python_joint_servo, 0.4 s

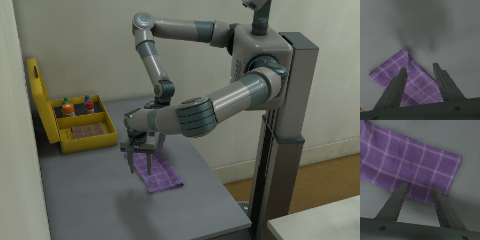R joints 98 8 -124 119 -111 57 85, 466 22 79, 14 8 -99, 54 -84 1, 56. L joints 97 47 -121 110 -85 57 -44, 537 232 96, -6 -18 -98, 98 -22 -2, 56. Torso joints 764. Base. Camera 572 1495 1045, -12 -86 -49, -99 12 4
right.servo_j([1.714, 0.143, -2.167, 2.079, -1.940, 0.986, 1.485])
right.gripper.move(0.056)
left.servo_j([1.697, 0.816, -2.113, 1.925, -1.485, 0.988, -0.765])
left.gripper.move(0.056)
torso.move(0.764)
base.move(0.000, 0.000, 0.000)

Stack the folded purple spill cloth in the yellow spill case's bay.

right.servo_j([1.659, 0.061, -2.129, 2.082, -1.998, 1.075, 1.722])
left.servo_j([1.599, 0.683, -2.026, 1.772, -1.303, 1.066, -1.412])
